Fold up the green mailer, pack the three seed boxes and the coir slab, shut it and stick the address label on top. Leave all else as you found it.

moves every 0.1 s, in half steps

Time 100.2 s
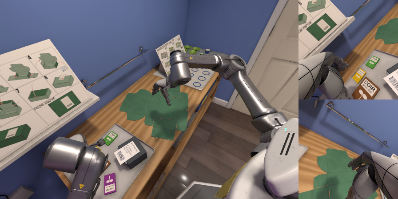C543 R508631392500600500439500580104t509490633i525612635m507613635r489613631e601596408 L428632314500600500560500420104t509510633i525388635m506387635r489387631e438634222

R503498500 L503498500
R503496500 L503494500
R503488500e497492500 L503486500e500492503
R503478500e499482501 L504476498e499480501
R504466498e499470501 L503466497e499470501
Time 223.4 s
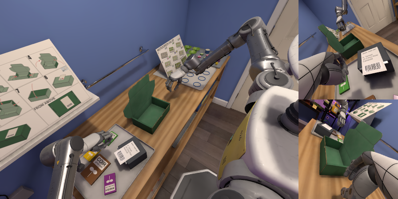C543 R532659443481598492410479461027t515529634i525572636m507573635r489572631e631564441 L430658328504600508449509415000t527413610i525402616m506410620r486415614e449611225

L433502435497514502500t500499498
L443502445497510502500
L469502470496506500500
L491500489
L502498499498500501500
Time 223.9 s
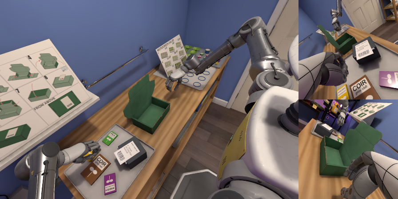C543 R532659443481598492410479461027t515529634i525572636m507573635r489572631e631564441 L419659317505600506442508419000t527413609i525402616m506410620r486415614e449609224

Lt500499499
hold
Lt499503502i500502500m500499500
Lt496519514i500492504m500494501r500498501
Lt488560527i500472506m500479502r500488503
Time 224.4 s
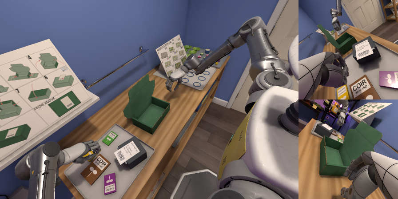C543 R532659443481598492410479461027t515529634i525572636m507573635r489572631e631564441 L419658317504600506442507419000t526418613i525401617m506408620r486415614e449609224

Lt482599516i500457499m500466499r501471506
Lt484600495i500463492m501464495r503453497
Lt490572478m501470491r503457491
Li500495495m501482492
Lt498517488i500498497r501489494
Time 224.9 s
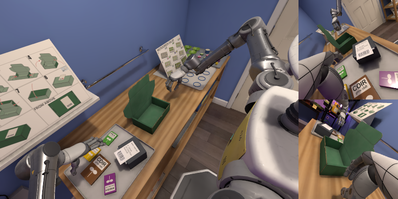C543 R532659443481598492410479461027t515529634i525572636m507573635r489572631e631564441 L419658317504600506442507419104t507523626i525355614m507360614r489360611e449609224

Lt498518488i500500498
Li500501500
Lt500505495i500502500
Lt500503497
L501508497t500502498i500508507m500502503r500503503
L501542497t500499500i500509507m500505505r500506505
L500576496t500497502i500509507r500506505e506534510
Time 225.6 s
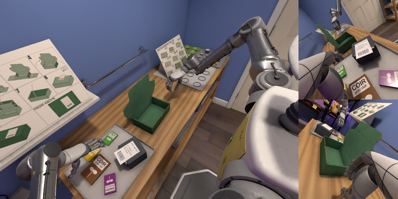C543 R532659443481598492410479461027t515529634i525572636m507573635r489572631e631564441 L419662317504600506442507419104t506539615i525362618m507360615r489360611e450611225

L500594496500502500500m500505505r500506505e508540514
L501588495t501495503m500504504
L502562496
L501534497t500499500i500501500m500501500
L501522497t499496503i500503502m500502501
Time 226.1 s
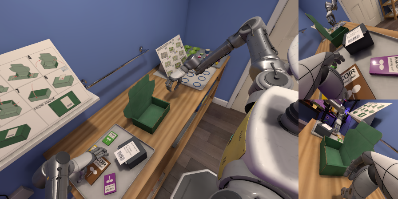C543 R532659443481598492410479461027t515529634i525572636m507573635r489572631e631564441 L419681316505600506441507419104t506533619i525367621m507366620r489366616e451619227

L502522499t500498501i500501500m500501500
L502522499i500499499m500500501
L502520499
hold
hold
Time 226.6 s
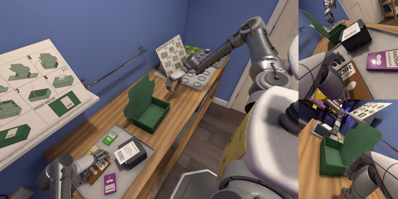C543 R532659443481598492410479461027t515529634i525572636m507573635r489572631e631564441 L419686316504600506441507419104t507531620i525367620m507366621r489366616e452622228

L501498497i500499499m500501500
Lt500498504i500502502m500504503r499503503
Lt500496505i500503503m500505504r499504504
Lm500505504r500505504
Lt500497502i500504504m500505504r500505504
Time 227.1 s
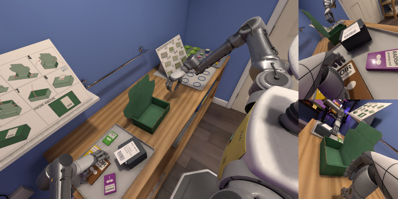C543 R532659443481598492410479461027t515529634i525572636m507573635r489572631e631564441 L419686316504600506441507419104t507528624i525370623m507371625r489370621e452622228

L502500499i500505504m500505504r500505504
Lt500497501i500505504m500505503r500505504
Li500506504m500505503r500505504
Lt500497501i500506504m500505504r500506504
Lt501495501i500506503m500504503r500506503
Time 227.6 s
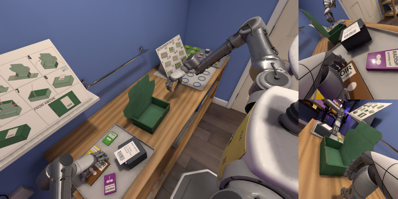C543 R532659443481598492410479461027t515529634i525572636m507573635r489572631e631564441 L419686316504600505441506419104t507525626i525378629m507378631r489379627e452622228

Lt501494501i500506503m500505503r500506503
Lt500499500i500501500m500502500r500503502
Lt499496502i500504501m500504500r500502501
Lt499490504i500508503m500506501r500505501
Lt499485505i500510503m500507501
Lt499484505m500506501r500504501
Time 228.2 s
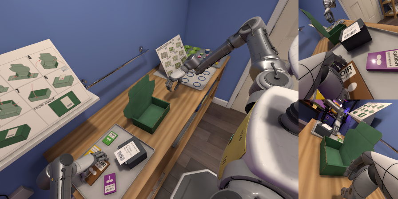C543 R532659443481598492410479461027t515529634i525572636m507573635r489572631e631564441 L419686316504600505442506419104t507523627i525381630m507381631r489381628e452622228

Lt499484505r500502501
Lt499484505
Lt499484505r500503501
Lt499485505r500504501
Lt499485505
Lt499485505
Lt499484505r500503501
L502504499t499484505
Lt499484505
L502488499t499484505
L502466499t499484505
L502440499t499485505i499509503
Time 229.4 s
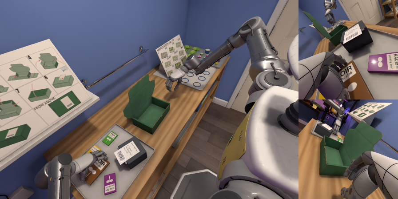C543 R532659443481598492410479461027t515529634i525572636m507573635r489572631e631564441 L419683316504600505442507419104t507522627i525380630m507380631r489380628e452621227

L501424497t499485504
L502436499t498485504
L502470499t498485504
L502494499t498487504m500507501
Lt498487504
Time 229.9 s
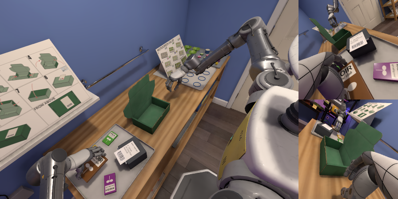C543 R532659443481598492410479461027t515529634i525572636m507573635r489572631e631564441 L419672316504600506441507419104t507522627i525380630m507380631r489380628e451616225

Lt498487504
L502480499t498486504e495486503
L502454499t498486504
L501434497t498487504
L503432498t498487504
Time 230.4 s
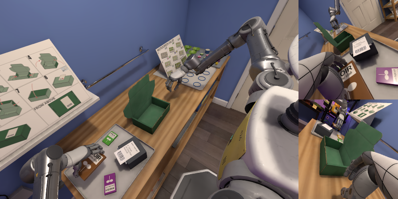C543 R532659443481598492410479461027t515529634i525572636m507573635r489572631e631564441 L419663316504600506441507419104t507522627i525380630m507380631r489380628e450611224

L518446515t498487504m500507502
L544472541t498487504
L564490560500498500500t498487504
L569494564t497487504
L571494563502498499500t497487504e494508529
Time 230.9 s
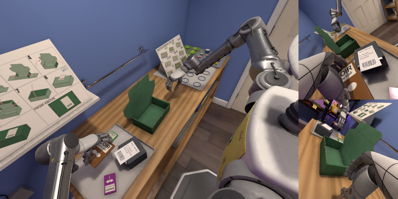C543 R532659443481598492410479461027t515529634i525572636m507573635r489572631e631564441 L432657329504600505442506419104t507522627i525380630m507380632r489380628e449610227

L571496563t497487504
L571496563502498499500t497486504
L569494564t497486504
L569494564t497486504
L571496563502498499500t497487504
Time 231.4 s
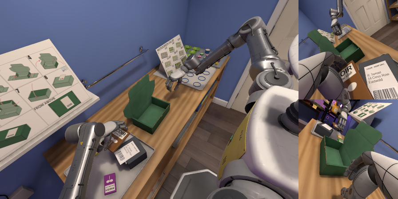C543 R532659443481598492410479461027t515529634i525572636m507573635r489572631e631564441 L449656346504600505444507418104t507522627i525380630m507380632r489380628e447613237

L568496567t497487504
L566500575t497487504
L565502581t497487504
L564502583501498502500t497486504
L566502582t497486504
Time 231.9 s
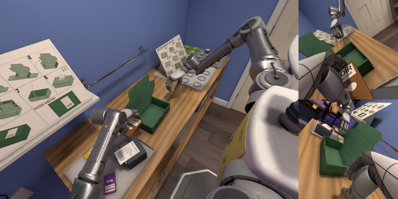C543 R532659443481598492410479461027t515529634i525572636m507573635r489572631e631564441 L466657367504600505445507417104t507522627i525380630m507380632r489380628e447618256

L566500582t497487504
L563500582t497487504
L563502582502498499500t497487504
L563502582t497487504r501503501e522506587
L563502582503498501500t497487504
